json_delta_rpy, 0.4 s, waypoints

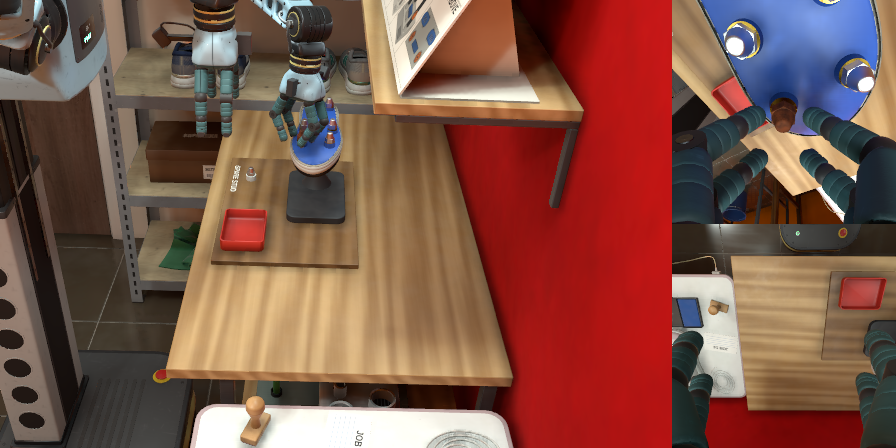R 359 -200 418, 0 0 -100, 0 100 0, 112, tips 19 -66 131, 19 66 131, -19 66 131, -19 -66 131. L 480 56 239, -8 -11 -99, 85 -53 -1, 26, tips 18 21 131, 19 -21 132, -19 -20 131, -19 20 131. Base. Camera 496 -1264 940, 4 82 -57, 100 -2 5

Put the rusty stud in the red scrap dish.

{"right": {"position": {"x": -0.1, "y": 0.2, "z": 0.0}, "rotation": {"roll": 0.0, "pitch": -0.1, "yaw": 0.0}}, "left": {"position": {"x": -1.3, "y": -0.6, "z": -1.2}, "rotation": {"roll": 0.0, "pitch": -0.2, "yaw": -1.1}, "grip": 0.15, "thumb": {"thumb_x": 0.0, "thumb_y": -5.0, "thumb_z": 0.0}, "index": {"index_x": 0.0, "index_y": 7.0, "index_z": -1.0}, "middle": {"middle_x": 0.0, "middle_y": 5.0, "middle_z": 0.0}, "ring": {"ring_x": 0.0, "ring_y": -5.0, "ring_z": 0.0}}, "base": {"forward": -0.1, "left": 0.0, "turn_left": 0.0}}
